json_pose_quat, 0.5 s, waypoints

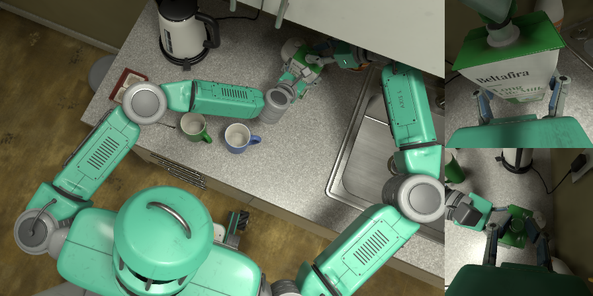R 676 -203 227, 14 70 -70, 98 -20 0, 27. L 673 -198 120, 84 -29 -45, -33 -94 0, 89. Base. Camera 147 -102 1043, 23 7 -97, 30 -95 0
{"right": {"position": [0.676, -0.203, 0.227], "rotation": [0.248, -0.713, -0.582, -0.300], "gripper": 0.027}, "left": {"position": [0.673, -0.198, 0.120], "rotation": [0.086, 0.840, -0.145, 0.516], "gripper": 0.089}, "base": [0.000, 0.000, 0.000]}

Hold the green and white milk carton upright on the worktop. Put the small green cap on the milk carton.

{"right": {"position": [0.678, -0.199, 0.218], "rotation": [0.248, -0.714, -0.582, -0.301], "gripper": 0.000}, "left": {"position": [0.674, -0.198, 0.120], "rotation": [0.087, 0.840, -0.145, 0.516], "gripper": 0.083}}
